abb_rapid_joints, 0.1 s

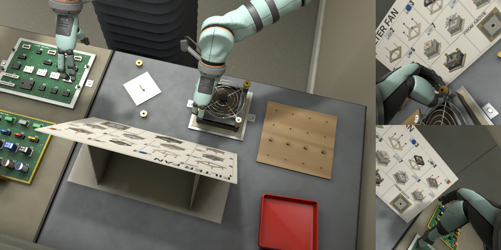R joints 121 25 -119 104 -126 59 -81, 461 16 245, 0 0 -100, 100 0 0, 81, tips 13 -10 103, 18 89 104, 3 90 105. L joints 35 71 -57 114 50 -65 86, 443 301 100, -1 -1 -100, -100 -4 1, 13, tips 12 -26 104, 20 -51 105, 5 -51 104. Torso joints 376. Base. Camera 843 374 933, -38 -10 -92, -25 97 0
T_ROB_R: MoveAbsJ [121.4,25.3,-118.8,104.4,-126.2,59.2,-80.6], vmax, fine, tool0;
T_ROB_R: g_MoveTo 80.6;
T_ROB_R: Set_thumb [12.6,-10.3,103.3];
T_ROB_R: Set_index [17.8,89.0,104.3];
T_ROB_R: Set_middle [3.4,89.6,105.3];
T_ROB_L: MoveAbsJ [34.8,70.7,-57.3,114.3,49.7,-65.1,85.8], vmax, fine, tool0;
T_ROB_L: g_MoveTo 12.7;
T_ROB_L: Set_thumb [12.2,-25.6,104.0];
T_ROB_L: Set_index [20.0,-51.4,105.2];
T_ROB_L: Set_middle [5.4,-50.5,104.4];
Set_torso [375.7];
Set_base [0.0,0.0,0.0];

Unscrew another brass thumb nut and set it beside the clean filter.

T_ROB_R: MoveAbsJ [121.3,25.3,-118.8,104.2,-126.1,59.1,-80.7], vmax, fine, tool0;
T_ROB_L: MoveAbsJ [34.4,60.9,-53.6,114.1,54.9,-98.8,122.5], vmax, fine, tool0;
T_ROB_L: g_MoveTo 0.0;
T_ROB_L: Set_thumb [15.3,-35.9,100.9];
T_ROB_L: Set_index [18.9,-44.8,102.9];
T_ROB_L: Set_middle [5.2,-46.4,102.7];
Set_base [-0.1,0.0,0.0];
